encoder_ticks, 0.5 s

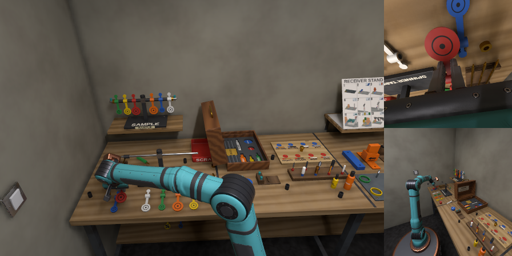R joints -33 10 93 -25 66 71, 731 335 68, 38 -22 -90, 49 87 0, 12. Base. Camera -215 453 939, 74 -42 -52, -51 -86 -4
1670,2167,3106,1762,2799,2853,12,0,0,2048

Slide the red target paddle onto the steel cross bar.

1630,2203,3084,1468,2758,3017,0,0,0,2048
